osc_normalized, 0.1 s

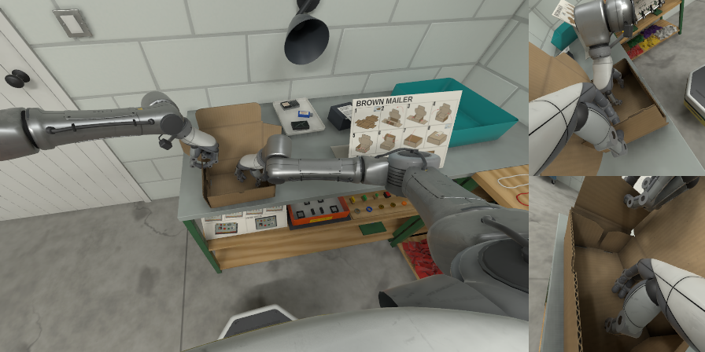R 623 -73 798, 0 -1 -100, 65 76 0, 45, tips 13 18 134, 25 80 134, 7 78 135, -11 45 65. L 626 70 914, -2 21 -98, -8 97 21, 0, tips 17 -34 122, 21 -47 120, 7 -48 67, -11 -46 60. Base. Head -13 51. Camera 127 -19 1443, 61 -14 -78, -23 -97 0

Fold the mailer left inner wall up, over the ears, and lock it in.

[-0.002, 0.004, 0.002, 0.000, 0.000, 0.000, 0.42, 0.000, 0.000, 0.000, 0.000, 0.000, 0.000, 0.000, 0.000, 0.000, 0.000, 0.000, 0.000, -0.001, 0.076, -0.011, -0.093, -0.007, 0.000, 1.00, 0.000, 0.000, 0.000, 0.000, 0.000, 0.000, 0.000, 0.000, 0.000, 0.000, 0.000, 0.000, 0.000, 0.000, 0.000, 0.000, 0.000]
